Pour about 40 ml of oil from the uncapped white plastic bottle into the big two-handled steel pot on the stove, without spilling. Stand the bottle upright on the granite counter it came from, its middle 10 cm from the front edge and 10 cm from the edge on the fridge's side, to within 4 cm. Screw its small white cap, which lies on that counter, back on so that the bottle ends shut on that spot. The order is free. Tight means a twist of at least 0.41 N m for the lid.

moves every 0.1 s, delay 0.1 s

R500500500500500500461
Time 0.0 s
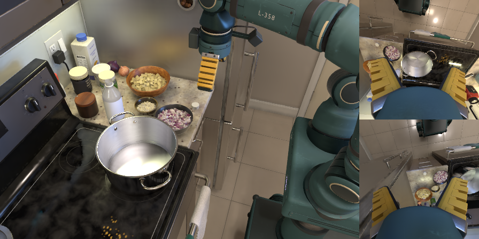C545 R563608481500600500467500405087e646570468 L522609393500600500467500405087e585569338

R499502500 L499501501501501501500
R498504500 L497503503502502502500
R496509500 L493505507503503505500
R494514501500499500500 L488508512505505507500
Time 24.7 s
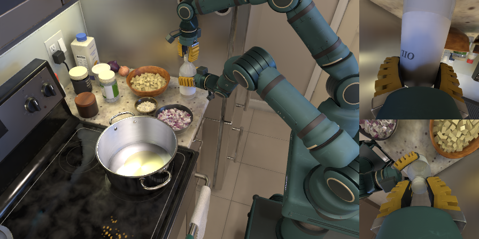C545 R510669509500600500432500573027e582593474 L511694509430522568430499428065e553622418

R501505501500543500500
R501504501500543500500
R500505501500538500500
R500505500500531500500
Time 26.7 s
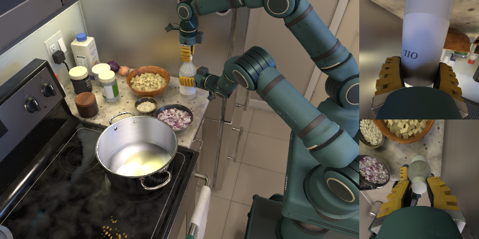C545 R510669510499600500528500596027e579593468 L512694509431522569429499429063e553622417

hold
hold
hold
R500500500500500500530 L500500500500500500525
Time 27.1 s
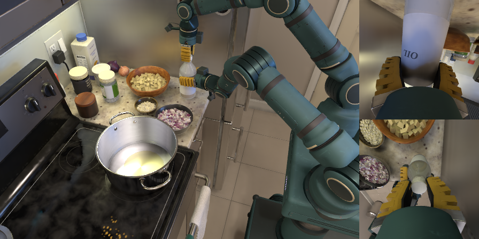C545 R510669510500600500528500596027e579593468 L512694509431522569429499430063e553622417

hold
hold
hold
hold
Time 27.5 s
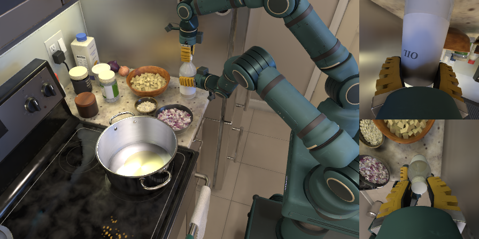C545 R510669510500600500528500596037e579593468 L512694509431522569429499430063e553622417

hold
hold
hold
L500500499
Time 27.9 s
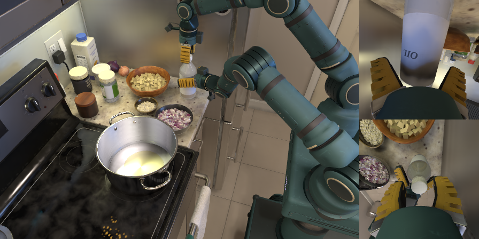C545 R510669510500600500528500596054e579593468 L512694509431522569429499430087e553622417

R500499499500501500500 L501499497500498500500
R500496499500502500500 L505497494
R501489499 L512494488500499500500
R503482497 L518491482
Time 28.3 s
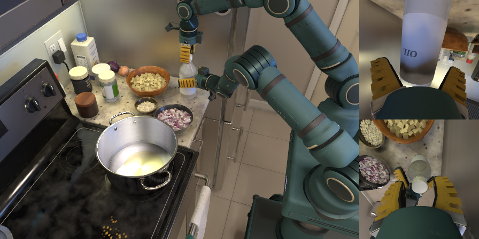C545 R510669510500600500530500595054e579593467 L512693507430522568430499428087e553620417

R506476492 L522489478
R509474487 L523489478
R510474484 L521490480
R511479484500500499500 L517492483
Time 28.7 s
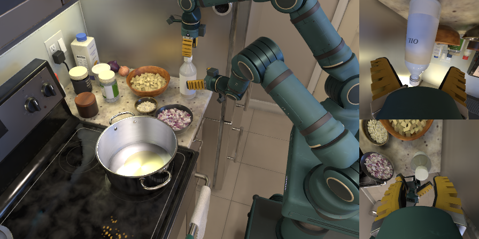C545 R513659506499600500530500595054e583588465 L522689498430522568430500428087e555612413

R509486488 L511495488
R505492492 L506497494
R502496497 L502499498
Re499500496
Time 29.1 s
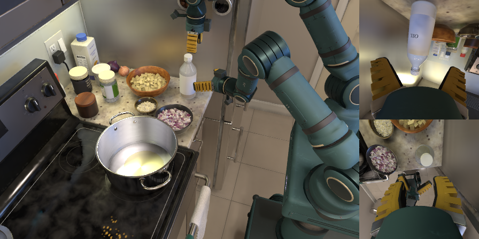C545 R517652501500600500530500595054e589583462 L527686493430522568431500428087e557607411

hold
L500500500
hold
hold
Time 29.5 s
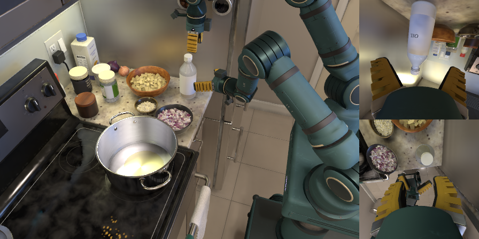C545 R517652501500600500530500595054e589583461 L527686493430522568431500428087e557607411

hold
hold
hold
hold
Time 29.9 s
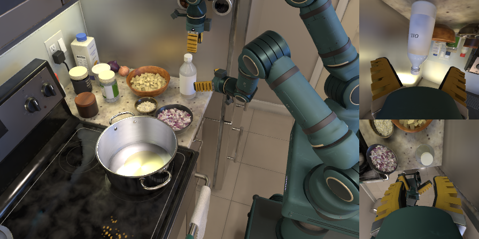C545 R517652501500600500530500595054e589583461 L527686493430522568431500428087e557607411

hold
hold
hold
hold
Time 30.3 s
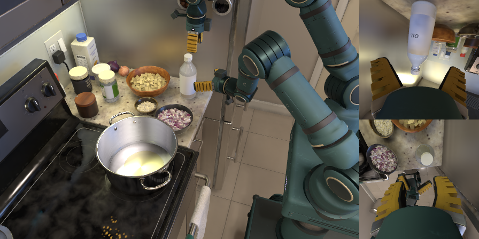C545 R517652501500600500530500595054e589583461 L527686493430522568431500428087e557607411

hold
hold
hold
hold
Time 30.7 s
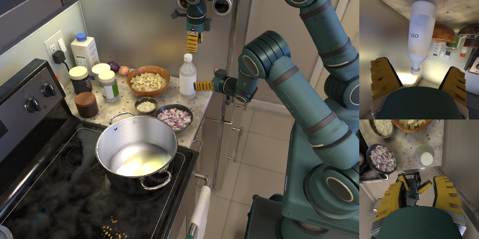C545 R517652501500600500530500595054e589583461 L527686493430522568431500428087e557607411

done
